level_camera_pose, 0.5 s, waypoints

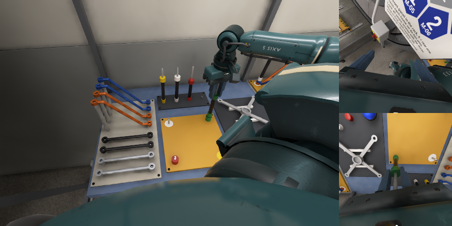R 176 402 459, 1 100 0, -93 1 -36, 24. L -292 35 -236, -35 84 41, 68 -8 73, 110. Base. Head -42 48. Camera 560, 0 74 67, 100 0 0
R544601365501600500407501464024 L427509191465584541568492573110 B500500500 E500500

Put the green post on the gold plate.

R544601365501600500410501543000 E501500
